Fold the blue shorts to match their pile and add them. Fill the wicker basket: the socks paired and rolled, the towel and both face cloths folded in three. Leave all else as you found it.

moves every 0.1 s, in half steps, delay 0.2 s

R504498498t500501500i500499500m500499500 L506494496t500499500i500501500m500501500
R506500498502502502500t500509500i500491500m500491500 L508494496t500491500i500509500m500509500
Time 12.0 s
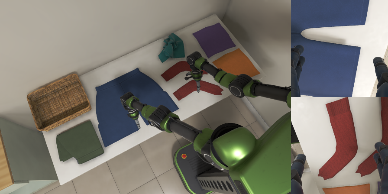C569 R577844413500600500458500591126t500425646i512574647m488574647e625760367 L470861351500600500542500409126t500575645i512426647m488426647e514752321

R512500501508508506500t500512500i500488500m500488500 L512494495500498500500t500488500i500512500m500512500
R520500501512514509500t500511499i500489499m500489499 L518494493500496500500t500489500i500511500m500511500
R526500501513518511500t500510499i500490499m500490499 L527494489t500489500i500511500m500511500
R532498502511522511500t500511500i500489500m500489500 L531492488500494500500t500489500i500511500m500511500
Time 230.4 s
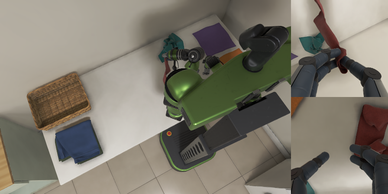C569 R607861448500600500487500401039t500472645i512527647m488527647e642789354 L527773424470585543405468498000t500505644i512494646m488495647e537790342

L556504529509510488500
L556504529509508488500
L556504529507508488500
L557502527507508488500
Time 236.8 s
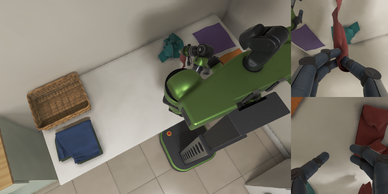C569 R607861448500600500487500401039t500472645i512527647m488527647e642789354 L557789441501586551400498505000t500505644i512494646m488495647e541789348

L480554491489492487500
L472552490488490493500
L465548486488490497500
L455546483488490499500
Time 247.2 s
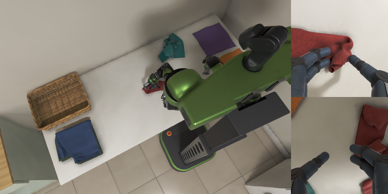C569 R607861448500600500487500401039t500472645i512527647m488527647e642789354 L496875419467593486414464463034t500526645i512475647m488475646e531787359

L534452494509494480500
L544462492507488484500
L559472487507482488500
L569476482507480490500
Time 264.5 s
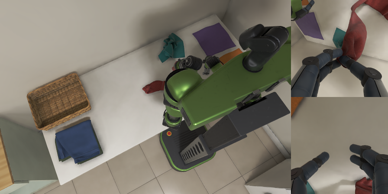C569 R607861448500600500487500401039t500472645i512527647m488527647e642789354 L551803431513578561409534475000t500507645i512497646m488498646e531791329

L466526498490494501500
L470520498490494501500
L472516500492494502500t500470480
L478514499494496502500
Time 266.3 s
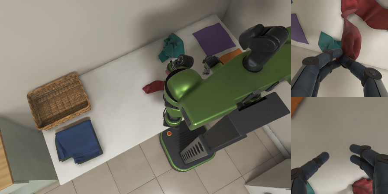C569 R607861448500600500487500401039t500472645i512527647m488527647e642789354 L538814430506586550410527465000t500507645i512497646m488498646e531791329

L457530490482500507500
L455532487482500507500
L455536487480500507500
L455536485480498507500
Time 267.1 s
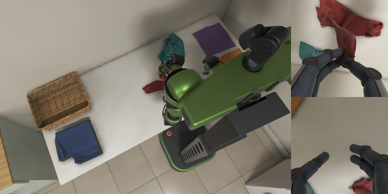C569 R607861448500600500487500401039t500472645i512527647m488527647e642789354 L522826426501595530409513461000t500507645i512497646m488498646e531791332

L459540486480494501500
L457540486480494501500
L457540486480496501500
L457542484482498501500
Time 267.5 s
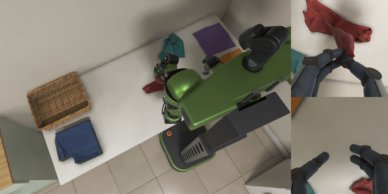C569 R607861448500600500487500401039t500472645i512527647m488527647e642789354 L515834424500598518410508457000t500507645i512497646m488498646e531791336

L459542486486498499500
L459542484490500499500
L459542484494502500500
L459542484494502502500
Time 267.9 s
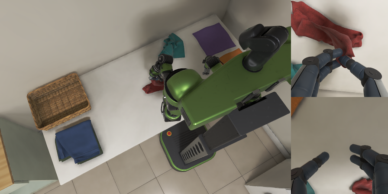C569 R607861448500600500487500401039t500472645i512527647m488527647e642789354 L507841421500600507411503455000t500507645i512497646m488498646e530791339

L461540486494502502500
L463538488494502500500
L467532488494502500500
L472528490496502500500
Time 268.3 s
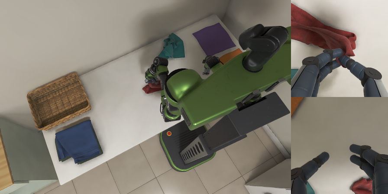C569 R607861448500600500487500401039t500472645i512527647m488527647e642789354 L500849419500600503410501456000t500507645i512497646m488498646e530791339

L480520491
L486514493498502500500
L492508494
hold
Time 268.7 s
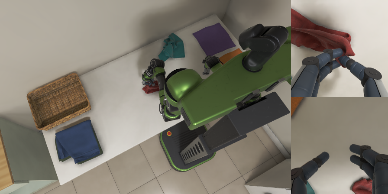C569 R607861448500600500487500401039t500472645i512527647m488527647e642789354 L495854417500600501410501457000t500507645i512497646m488498647e529791340

hold
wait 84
L496504498
L488508495500500498500
L478516493502502496500
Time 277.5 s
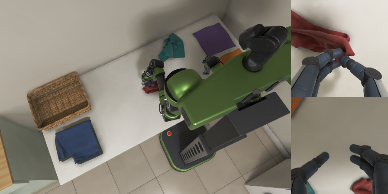C569 R607861448500600500487500401039t500472645i512527647m488527647e642789354 L494855417500600500410500457000t500507645i512497646m488497647e529791340

L472522490502502494500
L467528486504502494500
L465528486504502494500
L463530486504504494500
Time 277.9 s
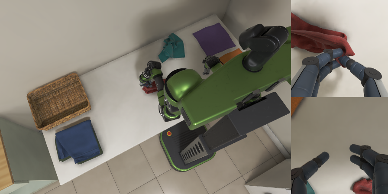C569 R607861448500600500487500401039t500472645i512527647m488527647e642789354 L490858416503600501409503458000t500507645i512497646m488497647e528791340

L461530486504504494500
L461530488502502492500
L461528488502500492500
L461528488504500492500
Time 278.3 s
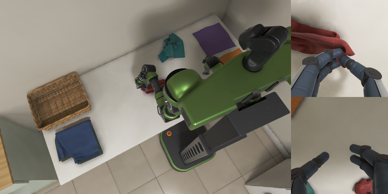C569 R607861448500600500487500401039t500472645i512527647m488527647e642789354 L484864414507600503409508460000t500507645i512497646m488497647e527791340

L463530486504500492500
L463528486504500492500
L465526488504500494500
L472520490504500496500
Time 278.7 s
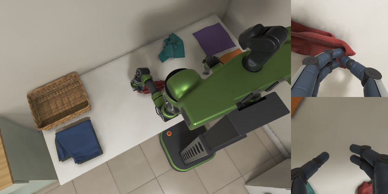C569 R607861448500600500487500401039t500472645i512527647m488527647e642789354 L477869412513599505409514460000t500507645i512497646m488497647e525790341

L480514493502500496500
L490508493
hold
hold
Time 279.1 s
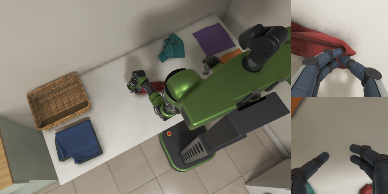C569 R607861448500600500487500401039t500472645i512527647m488527647e642789354 L472873410516598507410518461000t500507645i512497646m488497647e523790343

L500498498
hold
hold
hold
L502498500
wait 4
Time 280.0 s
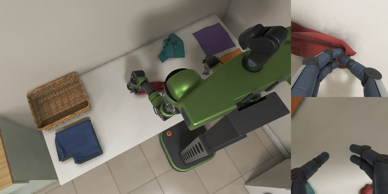C569 R607861448500600500487500401039t500472645i512527647m488527647e642789354 L472873410516598507410518461000t500507645i512497646m488497647e522790343

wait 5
L502496500498500504500
L504492500498500508500
L508486502495500514500
L510484503493500518500
L514482505491500522500
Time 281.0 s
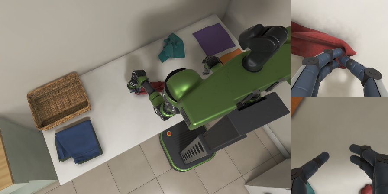C569 R607861448500600500487500401039t500472645i512527647m488527647e642789354 L472872411513599506409515460000t500507645i512497646m488497647e523790343

L518486507489500523500
L520488509489500523500
L521492511489500523500
L523496511489500525500
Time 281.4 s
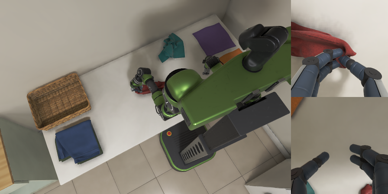C569 R607861448500600500487500401039t500472645i512527647m488527647e642789354 L474870412500600500408500460000t500507645i512497646m488497647e525790343

L527496512489500525500
L527498512489502525500
L529498514489502525500
L529506514489500523500
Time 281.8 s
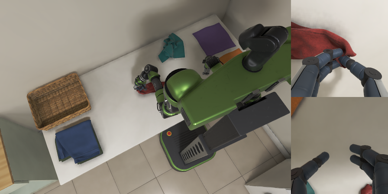C569 R607861448500600500487500401039t500472645i512527647m488527647e642789354 L478869414485599493410483461000t500507645i512497646m488497647e526790345

L531510512491500524500
L529516512491500524500
L528520510491500522500
L524518509493500516500
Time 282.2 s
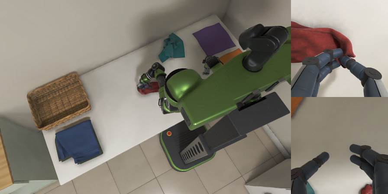C569 R607861448500600500487500401039t500472645i512527647m488527647e642789354 L483870416470595487413467463000t500507645i512497646m488497647e527789351

L518514507493500512500
hold
L504502500
hold
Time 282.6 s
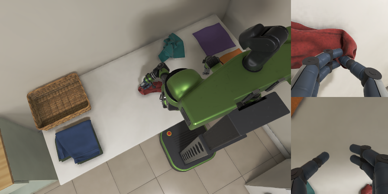C569 R607861448500600500487500401039t500472645i512527647m488527647e642789354 L486873418461590483417457464000t500506645i512497646m488497647e529787359

hold
L506500500500500504500
L510500503498500508500
L514500505495500510500
L512500505495500510500
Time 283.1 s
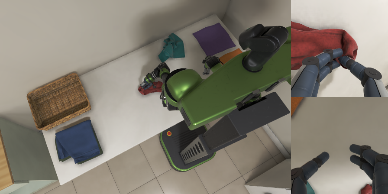C569 R607861448500600500487500401039t500472645i512527647m488527647e642789354 L487873418459590482418455465000t500506645i512497646m488497647e529786360

L510500503
hold
hold
hold
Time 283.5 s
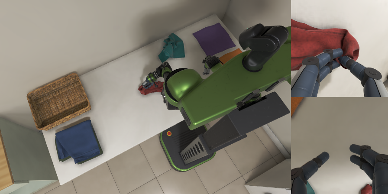C569 R607861448500600500487500401039t500472645i512527647m488527647e642789354 L489873419455587480420450466000t500506645i512497646m488497647e530784365

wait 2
Lt500475484i500520488m500521488
L502496500t500495495i500500497m500500497
Lt500520501i500480500m500480500
L504494498t500527502i500473501m500473500
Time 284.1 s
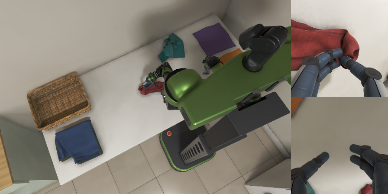C569 R607861448500600500487500401039t500472645i512527647m488527647e642789354 L489873419455587480420451466000t500507644i512497646m488497647e530784365

L502494498t500531502i500469501m500470500
L502494498t500516500i500481500m500481500
L502494500i500492500m500491500
L504494500
